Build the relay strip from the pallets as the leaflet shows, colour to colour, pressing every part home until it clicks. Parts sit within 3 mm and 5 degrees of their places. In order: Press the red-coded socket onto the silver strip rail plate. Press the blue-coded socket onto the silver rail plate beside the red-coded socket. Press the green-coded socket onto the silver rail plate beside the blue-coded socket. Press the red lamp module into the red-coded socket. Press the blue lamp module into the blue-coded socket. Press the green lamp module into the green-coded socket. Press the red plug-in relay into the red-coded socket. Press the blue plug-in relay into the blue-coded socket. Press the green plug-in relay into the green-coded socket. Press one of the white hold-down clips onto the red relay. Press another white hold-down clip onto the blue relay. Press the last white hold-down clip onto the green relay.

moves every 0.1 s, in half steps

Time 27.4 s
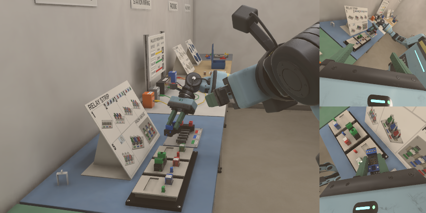C516 R516612543454572448425500566027e616577557 L539532378490533594594471520110e591568296

R514500546499534502500
R514500546500536500500
R514500546500536500500e544486513
R516500547500536500500
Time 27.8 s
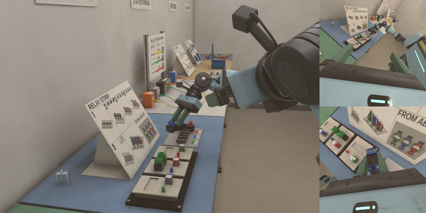C516 R519612553442572462446500584027e627573560 L539532378490533594594471520110e591568296

R515500549500536500500
R515502549498536499500
R514500546500534500500
R516500547500534500500
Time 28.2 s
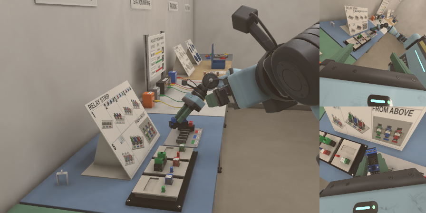C516 R522612563434572477468500595027e635570562 L539532378490533594594471520110e591568296

R518498548500536500500
R518500548500536500500
R516504547500534500500
R515508544500532500500
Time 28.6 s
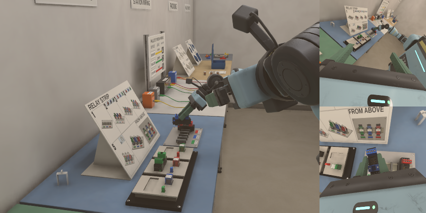C516 R527612575430572498498500600027e640569563 L539532378490533594594471520110e591568296

R515516543500530500500
R514524540500528500500
R513538533500524500500
R510548523498518499500
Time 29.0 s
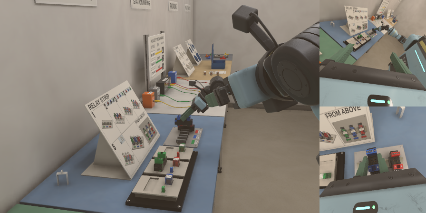C516 R530617584432572513519500598027e643573561 L539532378490534594594471520110e591568296

R506546513500510500500
R500534504500504500500
R500520500
hold
